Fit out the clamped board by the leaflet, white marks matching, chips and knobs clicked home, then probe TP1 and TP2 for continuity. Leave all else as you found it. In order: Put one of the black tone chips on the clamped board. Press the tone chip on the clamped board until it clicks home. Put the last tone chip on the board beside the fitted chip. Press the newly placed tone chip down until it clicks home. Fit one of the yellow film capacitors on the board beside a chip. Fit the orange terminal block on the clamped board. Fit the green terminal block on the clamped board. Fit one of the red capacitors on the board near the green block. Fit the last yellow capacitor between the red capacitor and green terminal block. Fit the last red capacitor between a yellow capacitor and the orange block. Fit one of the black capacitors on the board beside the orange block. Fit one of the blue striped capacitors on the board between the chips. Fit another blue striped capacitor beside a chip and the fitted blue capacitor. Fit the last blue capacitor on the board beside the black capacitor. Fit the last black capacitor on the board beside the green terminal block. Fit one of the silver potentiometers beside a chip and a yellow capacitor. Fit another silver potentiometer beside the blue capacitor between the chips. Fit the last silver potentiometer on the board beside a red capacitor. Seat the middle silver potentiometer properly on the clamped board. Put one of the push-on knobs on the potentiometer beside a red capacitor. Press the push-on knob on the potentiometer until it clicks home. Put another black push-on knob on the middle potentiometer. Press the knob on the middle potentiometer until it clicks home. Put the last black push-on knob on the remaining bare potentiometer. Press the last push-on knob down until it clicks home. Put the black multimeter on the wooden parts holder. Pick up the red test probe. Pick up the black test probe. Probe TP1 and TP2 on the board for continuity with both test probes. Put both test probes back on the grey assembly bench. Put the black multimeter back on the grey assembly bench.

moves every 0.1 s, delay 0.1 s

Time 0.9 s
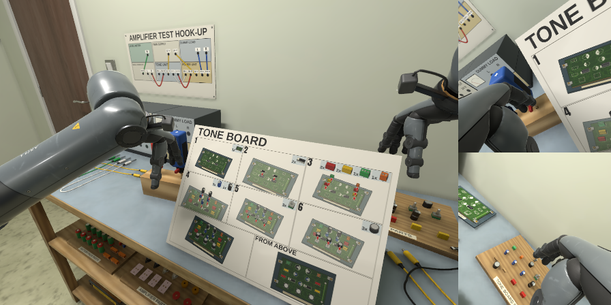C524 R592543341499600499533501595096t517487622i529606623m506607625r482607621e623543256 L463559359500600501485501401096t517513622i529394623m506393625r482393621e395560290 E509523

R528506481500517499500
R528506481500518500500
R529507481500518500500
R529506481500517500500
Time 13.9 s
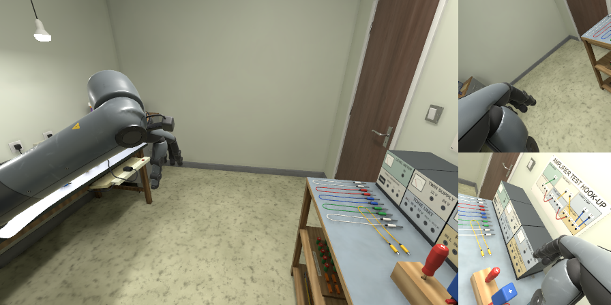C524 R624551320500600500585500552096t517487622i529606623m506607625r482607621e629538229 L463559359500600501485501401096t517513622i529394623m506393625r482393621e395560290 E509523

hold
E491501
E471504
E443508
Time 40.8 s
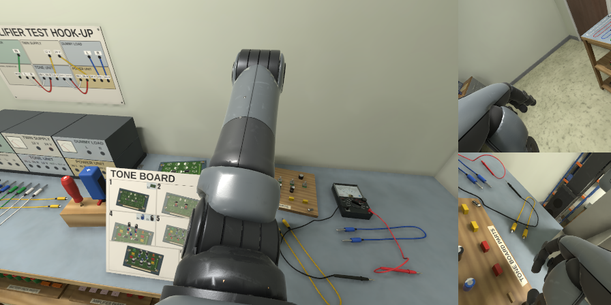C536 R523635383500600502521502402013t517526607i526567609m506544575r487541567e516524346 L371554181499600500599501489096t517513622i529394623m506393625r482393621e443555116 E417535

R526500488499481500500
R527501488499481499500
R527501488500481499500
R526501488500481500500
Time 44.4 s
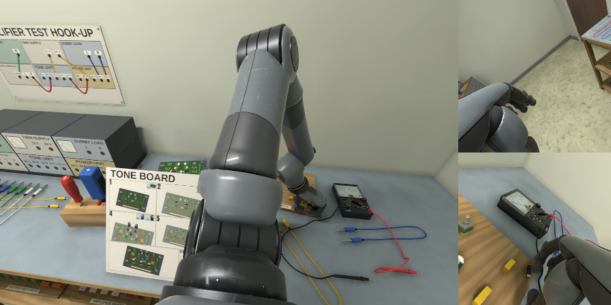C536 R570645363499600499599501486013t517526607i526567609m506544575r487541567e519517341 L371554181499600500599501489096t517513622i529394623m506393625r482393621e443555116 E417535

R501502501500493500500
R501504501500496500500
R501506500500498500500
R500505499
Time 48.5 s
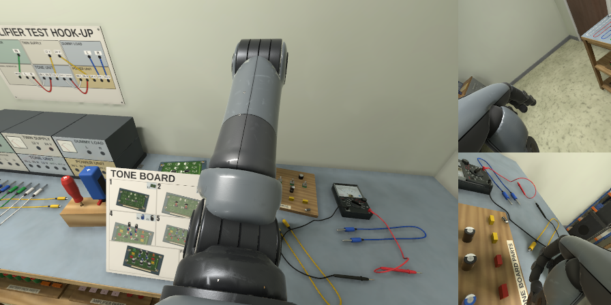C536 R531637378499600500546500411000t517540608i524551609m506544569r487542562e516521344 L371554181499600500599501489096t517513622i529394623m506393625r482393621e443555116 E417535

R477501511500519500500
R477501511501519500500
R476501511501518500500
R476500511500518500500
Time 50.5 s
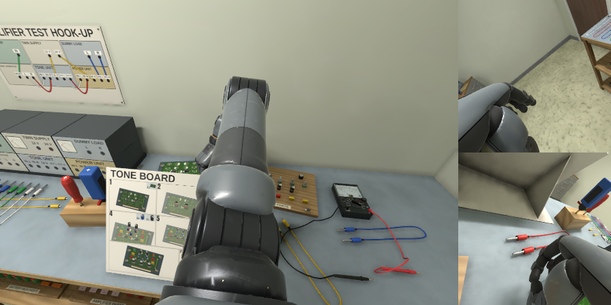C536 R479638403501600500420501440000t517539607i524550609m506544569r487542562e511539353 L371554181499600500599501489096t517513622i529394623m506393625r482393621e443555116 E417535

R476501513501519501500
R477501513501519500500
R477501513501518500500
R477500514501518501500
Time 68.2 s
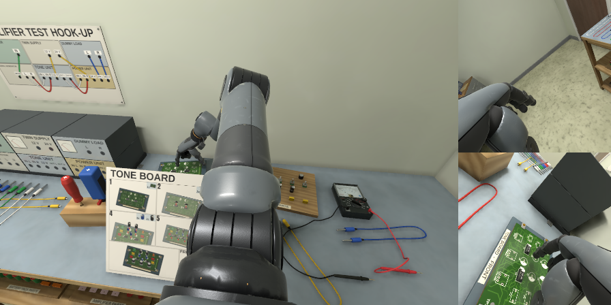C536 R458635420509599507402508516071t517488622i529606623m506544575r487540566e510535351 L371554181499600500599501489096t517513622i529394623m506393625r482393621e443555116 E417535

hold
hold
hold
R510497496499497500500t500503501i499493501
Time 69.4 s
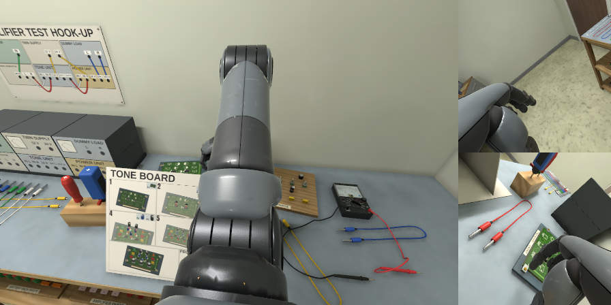C536 R487629410503600507401504489038t517507624i526578625m506544575r487540566e510523346 L371554181499600500599501489096t517513622i529394623m506393625r482393621e443555116 E417535

R549495480497487501500t500509500i499489500
R550496480497486500500t500508500i500495500
R549497480497486500500t500509500i500496500
R549498481497487500500t500511500
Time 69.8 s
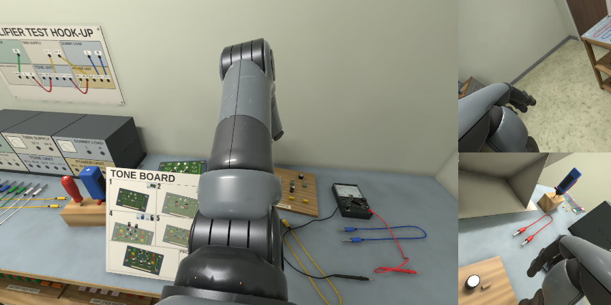C536 R508627402500600505405502469020t517518624i525565625m506544575r487540566e511522346 L371554181499600500599501489096t517513622i529394623m506393625r482393621e443555116 E417535

R549498481497487501500t500501499i500496499
R550499481496486501500t500505499i499493498m500500497r500500498
R549500481497486500500t500504500i500500501m500500501r500500501
R549501481497487500500t500504500i500499500m500499500r500500501
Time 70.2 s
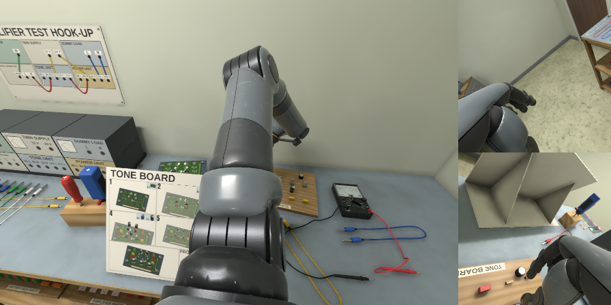C536 R529626394497600502413499451011t517525623i525561624m506544574r487540566e513527348 L371554181499600500599501489096t517513622i529394623m506393625r482393621e443555116 E417535

R549501481497487500500t500506499i500497499m500500498r500500498
R548502481497487500500t499500500i500501500m500500501r500500501
R545505482498488500500t499500500i500503500m500500501r500500501
R532515487498491500500t500499501
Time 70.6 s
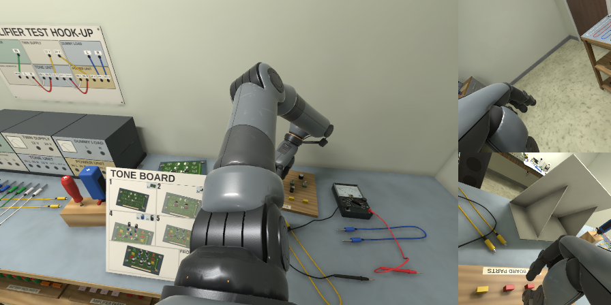C536 R550626385497600498424496435004t517531623i525558624m506544573r487540565e518535351 L371554181499600500599501489096t517513622i529394623m506393625r482393621e443555116 E417535

R518524493499495499500i500502500
R507526498
R501522500500499500500
R499513500
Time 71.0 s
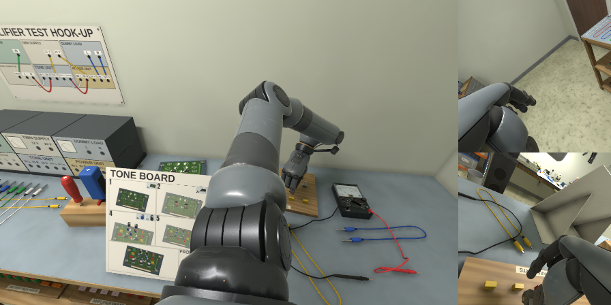C536 R560635382497600496430495428007t517530624i525563624m506544575r487540567e522544352 L371554181499600500599501489096t517513622i529394623m506393625r482393621e442555116 E417535

hold
R500500500
hold
R499501499
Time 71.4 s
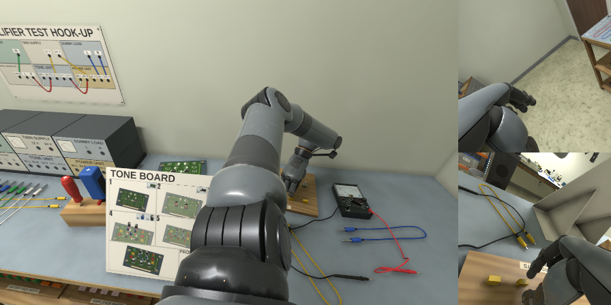C536 R560638382497600496431495428007t517530624i525563624m506544575r487540567e523546352 L371554181499600500599501489096t517513622i529394623m506393625r482393621e443555116 E417535

R497505496
R496510493
R497510495500499500500
R498509498
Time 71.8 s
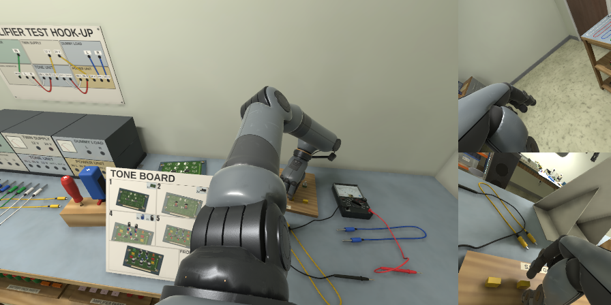C536 R559641380497600496431495428007t517530624i525563624m506544575r487540567e523546352 L371554181499600500599501489096t517513622i529394623m506393625r482393621e443555116 E417535

hold
R500502500
hold
hold
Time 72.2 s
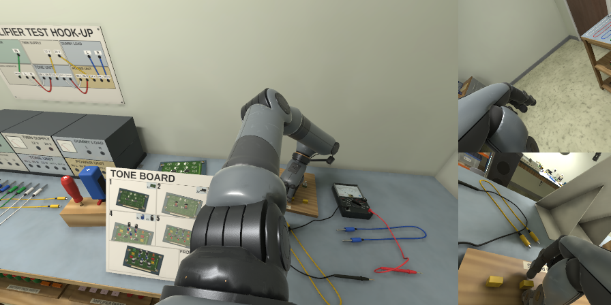C536 R558643380497600496431495427007t517530624i525563624m506544575r487540567e523547352 L371554181499600500599501489096t517513622i529394623m506393625r482393621e443555116 E417535

Rt500506500i500497501
hold
Rt500506500i500496500
Rt500506500i499493500
Rt500505500
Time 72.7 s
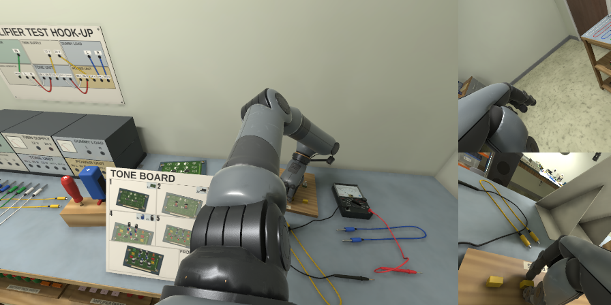C536 R558643380497600496431495427000t517535624i525560625m506544575r487540567e523547352 L371554181499600500599501489096t517513622i529394623m506393625r482393621e443555116 E417535

Rt500502500
Rt501506498i500494497r500500499
Rt501511496i499490495m500500497r500500497
Rt502515494i499487494
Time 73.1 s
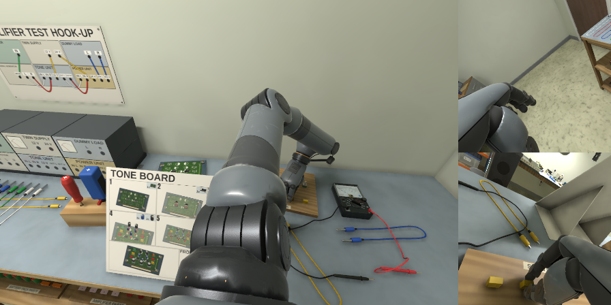C536 R558643380497600496431495427000t516536624i524557626m506544575r487540567e523547352 L371554181499600500599501489096t517513622i529394623m506393625r482393621e443555116 E417535

Rm500500497r500500497
Ri499486495m500500497r500500497
Rm500500497r500500497
Rt504513496m500500497r500500497
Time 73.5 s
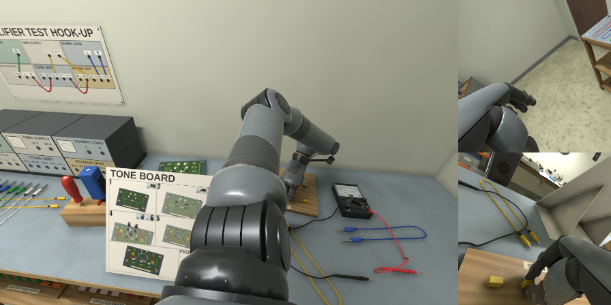C536 R558643380497600496431495427000t515539623i524556625m506544571r487540563e523547352 L371554181499600500599501489096t517513622i529394623m506393625r482393621e443555116 E417535

hold
Rm500500497r500500497
R500498500
R500494500
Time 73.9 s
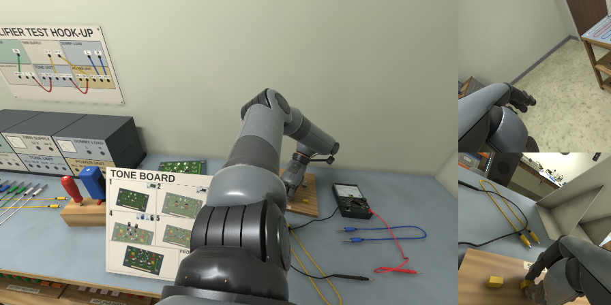C536 R558643380497600496431495427000t515538623i524556625m506544568r487540560e523547352 L371554181499600500599501489096t517513622i529394623m506393625r482393621e443555116 E417535

R500486500m500500497r500501498
R500477500
R497476501500497499500
R491482504499491500500i499486494m500501499r500501499
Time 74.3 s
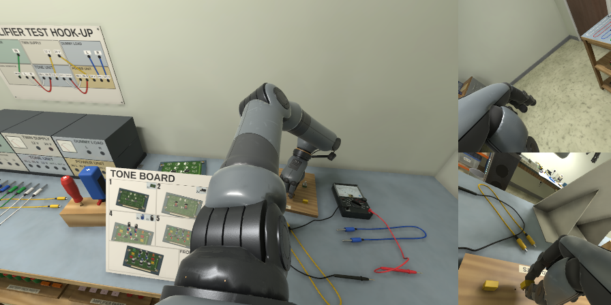C536 R558637380497600496431495427000t515538623i524556625m506544564r487541557e521543352 L371554181499600500599501489096t517513622i529394623m506393625r482393621e443555116 E417535

R486489507499485500500
R483494508499482500500
R482497508499481500500
R481498509500481500500
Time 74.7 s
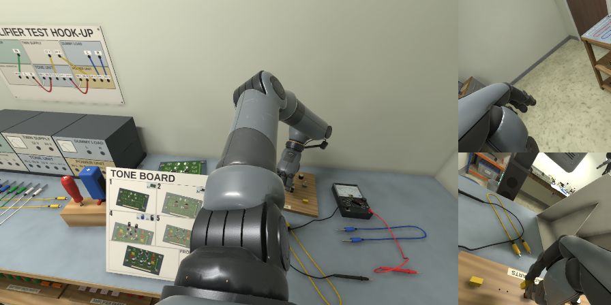C536 R553632382498600495447495415000t515538623i524556625m506545563r487542556e518537351 L371554181499600500599501489096t517513622i529394623m506393625r482393621e443555116 E417535

R481498508500481500500
R482498508500481500500
R482498508499481500500
R481499509499481500500
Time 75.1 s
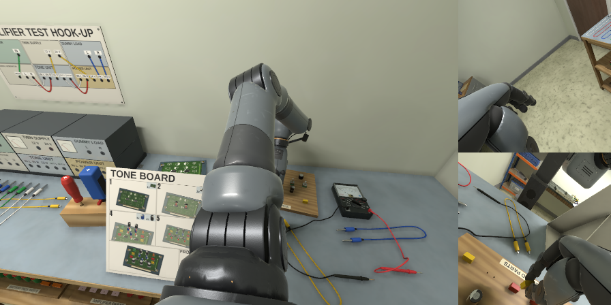C536 R545631385500600495473495404000t515538623i524556625m506545563r487542556e515533351 L371554181499600500599501489096t517513622i529394623m506393625r482393621e443555116 E417535

R481499509500481500500
R481498508500481500500
R482498507500481500500
R481499508500482500500t505514495r500501500
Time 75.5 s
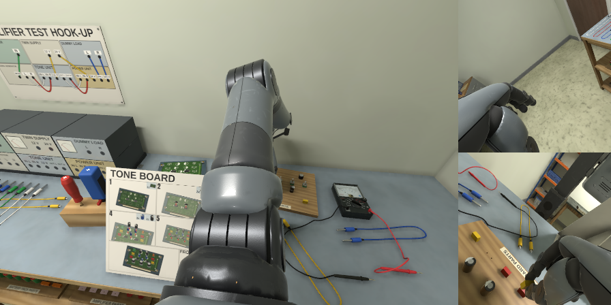C536 R537631389501600495502495400000t515538623i524556625m506545563r487542556e514531350 L371554181499600500599501489096t517513622i529394623m506393625r482393621e443555116 E417535

R481499508499482499500
R481500508499481499500
R482500508500481500500
R481500508500481500500
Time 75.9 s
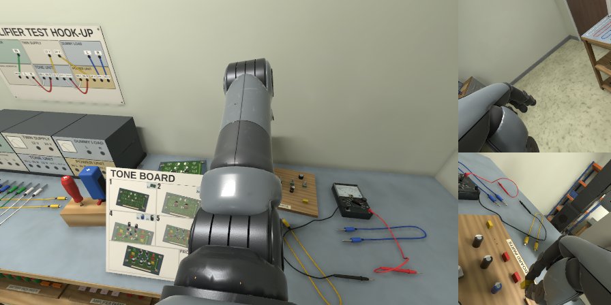C536 R529630392503600495530494405000t516538623i524556625m506545563r486543556e512530350 L371554181499600500599501489096t517513622i529394623m506393625r482393621e443555116 E417535

R481499508500481500500
R481499508500481500500
R481500508500481500500
R481500508500481499500
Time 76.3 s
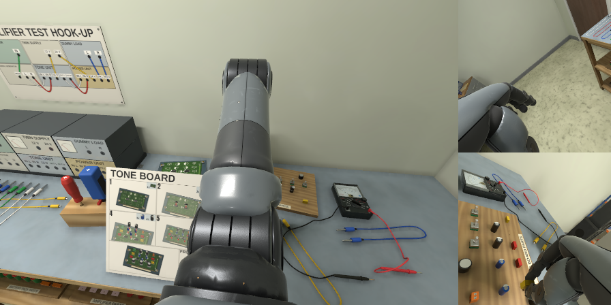C536 R521630395504600496556495417000t516538623i524556625m506545563r486543556e511529349 L371554181499600500599501489096t517513622i529394623m506393625r482393621e443555116 E417535

R481500508500481499500
R482501507500482500500
R482501507500482500500
R481501507500481499500
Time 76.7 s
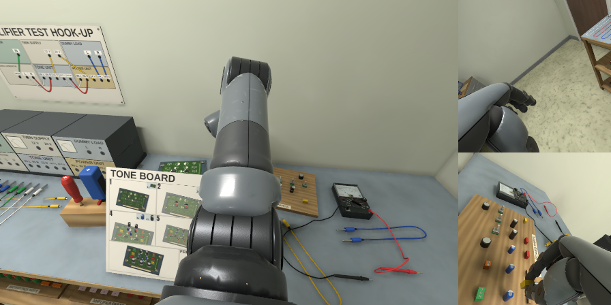C536 R513630399505600498577494437000t516538623i524556625m506545563r486543556e510530350 L371554181499600500599501489096t517513622i529394623m506393625r482393621e443555116 E417535

R481501507500481499500
R481501507500481500500
R481501508500481500500
R482501508500481500500
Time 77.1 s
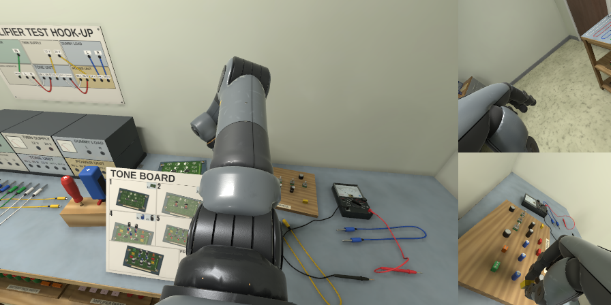C536 R505630402506600500592494461000t516538623i524556625m506545563r486543556e509530350 L371554181499600500599501489096t517513622i529394623m506393625r482393621e443555116 E417535

R482501507500481500500
R481501507500481500500
R481501507500481500500
R482502507500481500500
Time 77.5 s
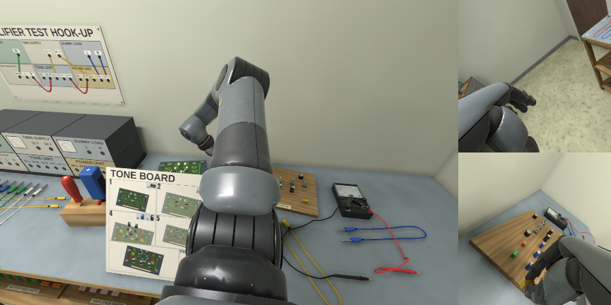C536 R497631405506600501599494489000t516538623i524556625m506545563r486543556e509531350 L371554181499600500599501489096t517513622i529394623m506393625r482393621e443555116 E417535

R482502507500481499500t506513496
R481502508501481500500
R481502508501481500500
R483502507500481500500
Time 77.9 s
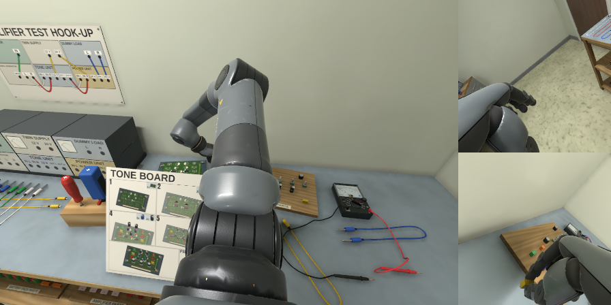C536 R489632409506600503598494518000t517538624i524556625m506545563r486543556e508532351 L371554181499600500599501489096t517513622i529394623m506393625r482393621e443555116 E417535

R482502507500481500500
R482502507501481500500t503514495
R482503507501481500500
R482503507500481500500
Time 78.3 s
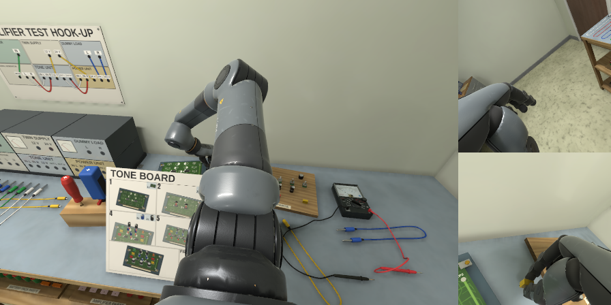C536 R481633412505600505589493545000t518537624i524556625m506545563r486543556e508532351 L371554181499600500599501489096t517513622i529394623m506393625r482393621e443555116 E417535

R482503507500481500500
R482503507500481500500
R482503507500481500500
R482503508501481500500
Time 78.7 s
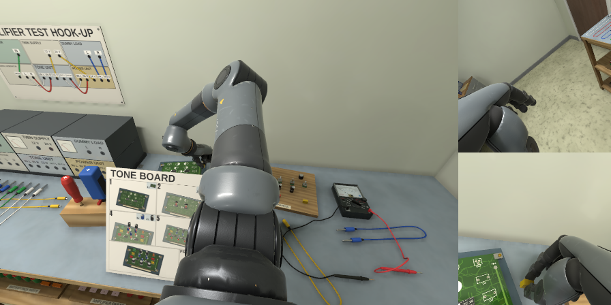C536 R473634415503600506573493569000t517538624i524556625m506545563r486543556e508533351 L371554181499600500599501489096t517513622i529394623m506393625r482393621e443555116 E417535

R482503507501481500500
R484503507500482500500
R487505505500486500500
R492509503500491501500
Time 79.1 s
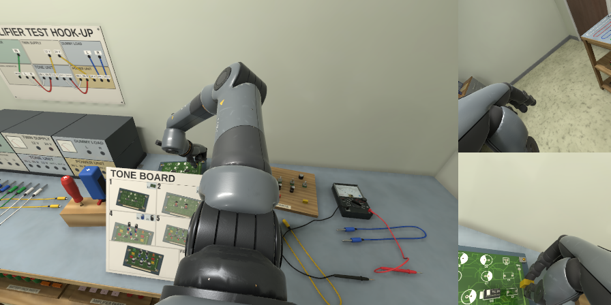C536 R465636418502600507550493586000t517538624i524556625m506545563r486543556e507534351 L371554181499600500599501489096t517513622i529394623m506393625r482393621e443555116 E417535

R496509502500496501500
R499505501
R500501500
hold
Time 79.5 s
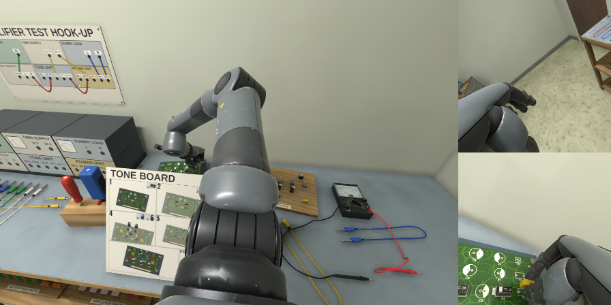C536 R463639419501600507543494590000t517538624i524556625m506545563r486543556e507536352 L371554181499600500599501489096t517513622i529394623m506393625r482393621e443555116 E417535

hold
hold
R502501500500496500500
R503502499499493499500
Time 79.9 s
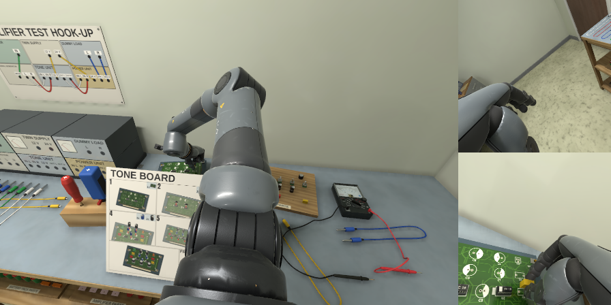C536 R463639419500600507543493590000t517538624i524556625m506545563r486543556e507536352 L371554181499600500599501489096t517513622i529394623m506393625r482393621e443555116 E417535

R503502498499493499500
R502502498498494500500t502514495
R501503499499496500500
R501503500
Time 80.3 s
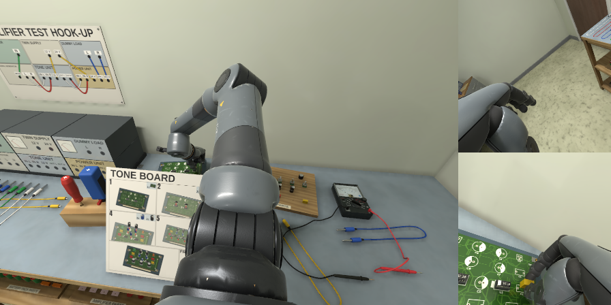C536 R464640419501600506534495594000t517538624i524556625m506545563r486543556e508534352 L371554181499600500599501489096t517513622i529394623m506393625r482393621e443555116 E417535

R500504500
R500504500
R500504500
R500504499
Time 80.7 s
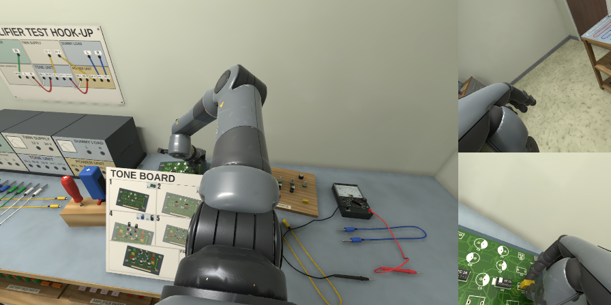C536 R464641419501600506533495594000t516538623i524556625m506545563r486543556e508535352 L371554181499600500599501489096t517513622i529394623m506393625r482393621e443555116 E417535

R500504499
hold
hold
hold
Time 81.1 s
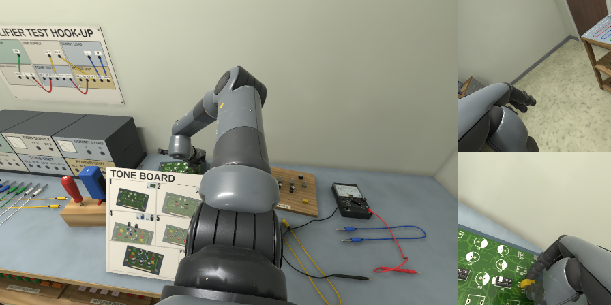C536 R464642419501600506533494594000t516539623i524556625m506545563r486543556e508536352 L371554181499600500599501489096t517513622i529394623m506393625r482393621e442555116 E417535

R499499500
R499496500
R500495500
R501494500t505513496
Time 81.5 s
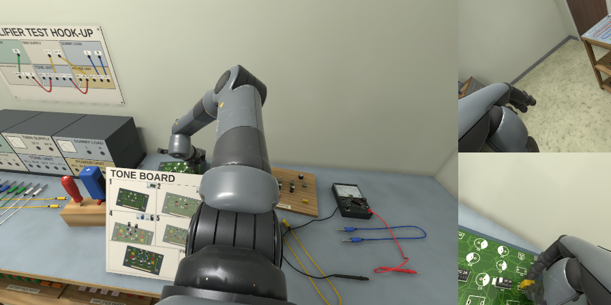C536 R464641419501600506533495594000t516538623i524556625m506545563r486543556e508535352 L371554181499600500599501489096t517513622i529394623m506393625r482393621e443555116 E417535

hold
R500498499
hold
hold
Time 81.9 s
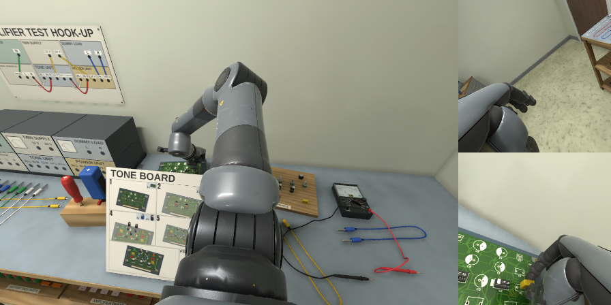C536 R464640418501600506533495594000t517538624i524556625m506545563r486543556e508534351 L371554181499600500599501489096t517513622i529394623m506393625r482393621e442555116 E417535

R500501501500503499500
R500502500500505499500
R499503500501505499500
R499503500
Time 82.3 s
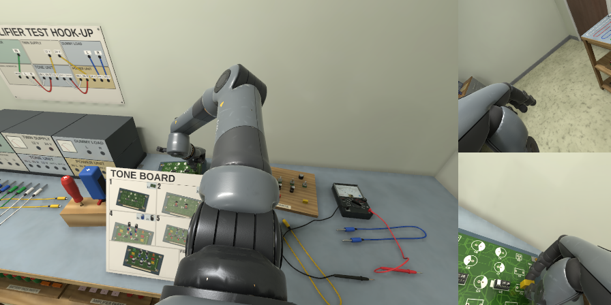C536 R464640418502600505536494593000t517538624i524556625m506545563r486543556e508535352 L371554181499600500599501489096t517513622i529394623m506393625r482393621e443555116 E417535

R500503500
R500503500
R500504500
R500505500
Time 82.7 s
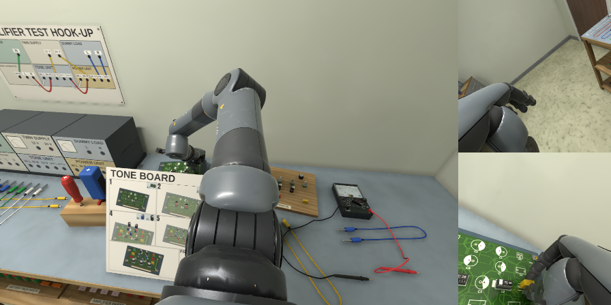C536 R464641419503600506539493592000t517538624i524556625m506545563r486543556e508537352 L371554181499600500599501489096t517513622i529394623m506393625r482393621e443555116 E417535

hold
hold
hold
Rt503510497i499489496
Rt501503499i500496499
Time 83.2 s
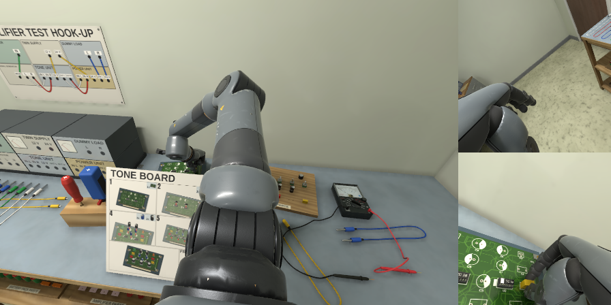C536 R464642419502600506539493592000t516538624i524556625m506545563r486543556e507538353 L371554181499600500599501489096t517513622i529394623m506393625r482393621e443555116 E417535

Rt500499500i500501500
Rt500498500i500501500
Rt500498500i500501499
Rt500497500i500502499
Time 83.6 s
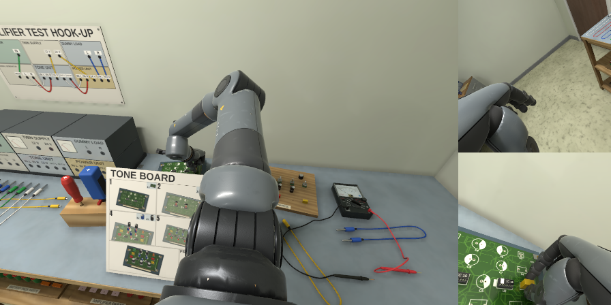C536 R464642419502600506539493592000t516537623i524558626m506545563r486543556e507538353 L371554181499600500599501489096t517513622i529394623m506393625r482393621e443555116 E417535

Rt500494500i500504499
Rt500494500
Rt500493501
Rt500494501i500500501
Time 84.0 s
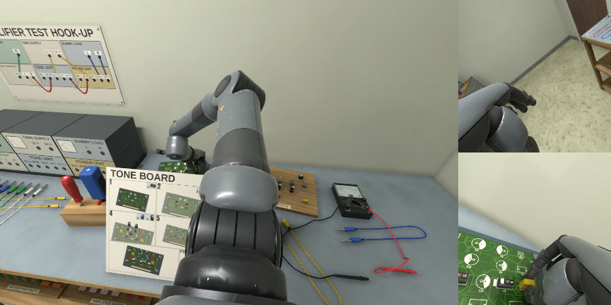C536 R464642419502600506539493592002t516535623i525561624m506545563r486543556e507538353 L371554181499600500599501489096t517513622i529394623m506393625r482393621e443555116 E417535

hold
R500496500t500495501
R501491499t500495501
R506485499500502500500t500499501m500499503r500499502
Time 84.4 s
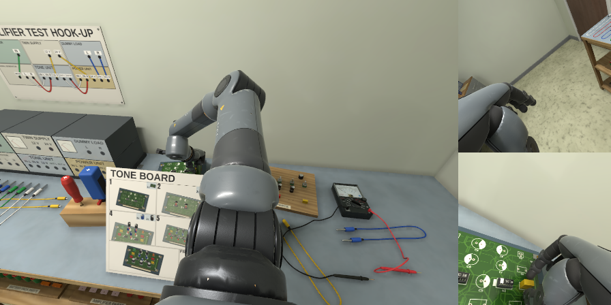C536 R464642419502600506539493592006t517531623i525562625m506545563r486543556e507537352 L371554181499600500599501489096t517513622i529394623m506393625r482393621e443555116 E417535

R514482498500503500500t500502500m500499507r500498506
R528484495500504500500m500499508r500497507
R541489493499506501500m500500507r500498506
R548493492499507501500m500500505r500500505
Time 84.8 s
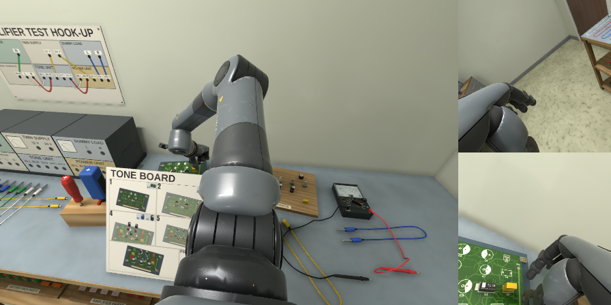C536 R471635417503600506542493590006t517530624i525562625m506543569r487541561e508529349 L371554181499600500599501489096t517513622i529394623m506393625r482393621e443555116 E417535

R550494492500507501500t500501500r500500503
R550496491500508501500
R550497491499508501500r500500501
R550498491499507500500m500500501
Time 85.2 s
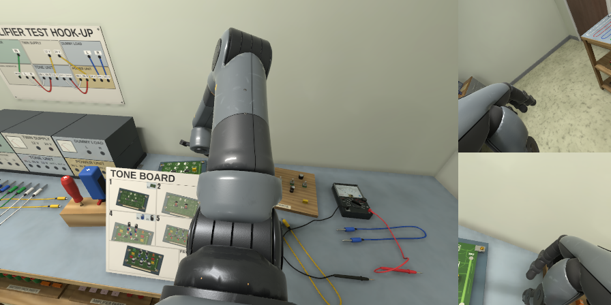C536 R491633414501600506552494585005t517531624i525562625m506543574r487540566e507517344 L371554181499600500599501489096t517513622i529394623m506393625r482393621e443555116 E417535

R550499491500507500500
R550501491500508500500
R550502492500508501500
R547503492500507501500
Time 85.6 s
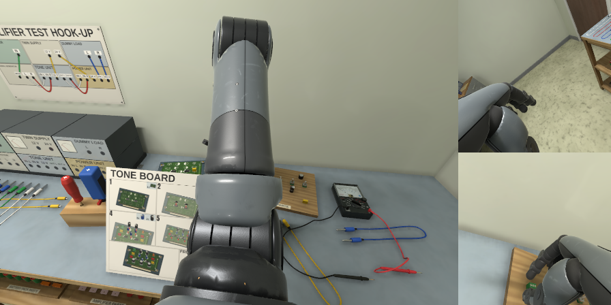C536 R513633410502600506561494579004t517532624i525562625m506543575r487540567e507513341 L371554181499600500599501489096t517513622i529394623m506393625r482393621e443555116 E417535

R541505493499506500500
R527512495499504500500
R512516498
R503512499
